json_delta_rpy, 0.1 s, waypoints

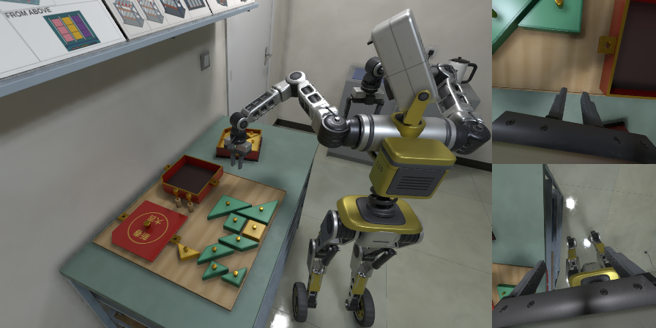R 274 52 1153, 0 0 -100, 0 -100 0, 110. L 160 563 954, -8 5 -100, 48 88 0, 27. Base. Camera -727 479 1664, 78 4 -62, 6 -100 2

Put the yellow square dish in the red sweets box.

{"right": {"position": {"x": -0.2, "y": 0.8, "z": 0.0}}, "left": {"position": {"x": -92.0, "y": -16.8, "z": 0.0}, "rotation": {"roll": 0.4, "pitch": 1.0, "yaw": -2.0}}}
